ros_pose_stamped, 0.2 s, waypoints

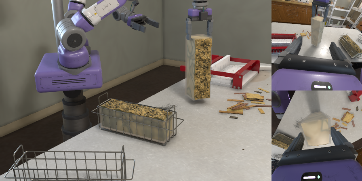R 603 -191 319, -1 1 -100, 99 13 -1, 90. L 421 51 332, 60 -76 -25, -79 -61 -7, 94. Camera 122 -1645 629, 12 93 -35, 99 -14 -4
right_pose: {position: {x: 0.6027, y: -0.1913, z: 0.3193}, orientation: {x: -0.659, y: -0.752, z: 0.000, w: 0.004}}
right_gripper: {position: 0.0901}
left_pose: {position: {x: 0.4214, y: 0.0506, z: 0.3317}, orientation: {x: 0.700, y: -0.367, z: 0.561, w: 0.247}}
left_gripper: {position: 0.0940}

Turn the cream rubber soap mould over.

right_pose: {position: {x: 0.6211, y: -0.1993, z: 0.3285}, orientation: {x: -0.455, y: -0.889, z: 0.024, w: -0.047}}
right_gripper: {position: 0.0802}
left_pose: {position: {x: 0.4197, y: 0.0511, z: 0.3324}, orientation: {x: 0.700, y: -0.367, z: 0.562, w: 0.246}}
